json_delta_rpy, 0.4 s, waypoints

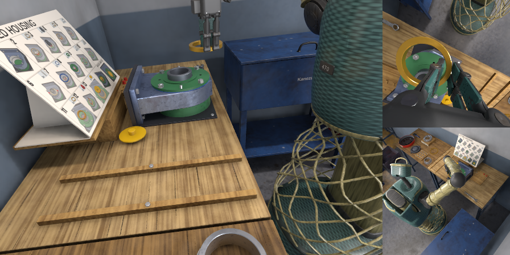R 521 -146 1074, 1 0 -100, -9 100 0, 18. Base. Camera 686 601 1266, -8 -83 -55, -98 16 -9

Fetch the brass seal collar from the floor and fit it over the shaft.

{"arm": {"position": {"x": 68.2, "y": 2.9, "z": -20.1}, "rotation": {"roll": -0.6, "pitch": 0.0, "yaw": 0.0}, "grip": 0.00}}
